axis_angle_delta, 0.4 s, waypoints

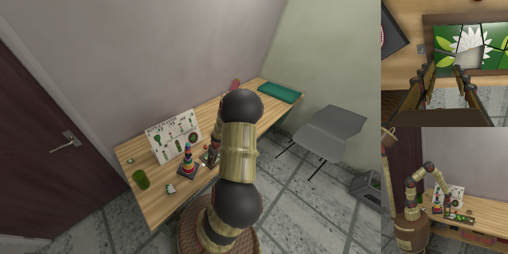R 307 -306 52, -1 0 -100, -2 -100 0, 38. Base. Camera 37 135 892, 54 -46 -70, -64 -77 0

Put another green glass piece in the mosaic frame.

position: 0.3 -0.1 -0.8; rotation: -0.45 -0.65 -0.61 0.2; gripper: 3.5
base: 0.0 0.0 0.0
